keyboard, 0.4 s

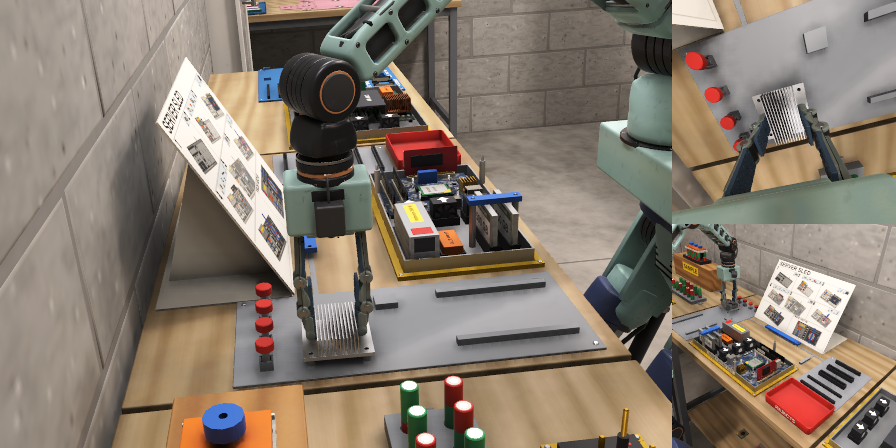R -29 469 801, 0 100 0, 100 0 7, 47. Base. Camera 511, -2 40 92, 100 6 0

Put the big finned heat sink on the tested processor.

> r8 w2 x10
